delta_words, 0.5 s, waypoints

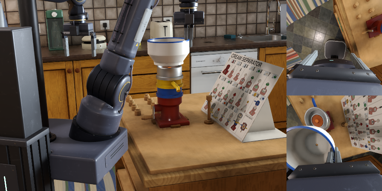R 166 187 1442, 0 100 -1, 100 0 -5, 2. L -263 221 1523, 0 100 0, 95 0 -30, 110. Base. Camera 1328, -1 26 97, 100 4 0

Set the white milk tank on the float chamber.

R right 10 down 14 away 101 tipaway 1 close 2 L right 0 B500500500
